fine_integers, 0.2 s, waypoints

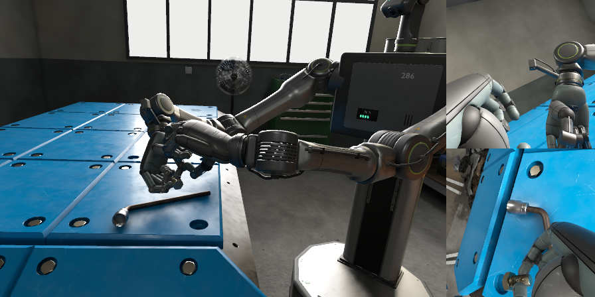R 799 -268 99, -8 92 -37, 64 -24 -73, 3, tips 20 40 127, 22 68 129, 8 54 75, -12 51 67, -26 49 61. L 821 -242 176, 14 -72 -68, -32 62 -72, 21, tips 20 -28 128, 20 -83 129, 7 -52 89, -12 -48 79, -25 -46 71. Camera 1207 260 398, -70 -65 -29, -69 73 4
79860,-26812,9876,-18374,-7174,-3779,313,2048,3967,12718,2182,6759,12937,765,5359,7498,-1186,5087,6665,-2599,4942,6069,82060,-24238,17557,5627,-28208,12544,2110,1953,-2837,12827,2017,-8302,12923,715,-5153,8874,-1159,-4772,7882,-2531,-4649,7116

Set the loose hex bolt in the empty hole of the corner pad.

78823,-25617,14092,-14626,-2380,-3137,0,2137,4656,12422,2282,6109,12596,766,5277,7550,-1199,5113,6623,-2513,4858,6152,82114,-24164,17619,5719,-28261,12514,2127,1959,-2828,12828,2004,-8275,12868,718,-5161,8898,-1094,-4780,7874,-2536,-4652,7105
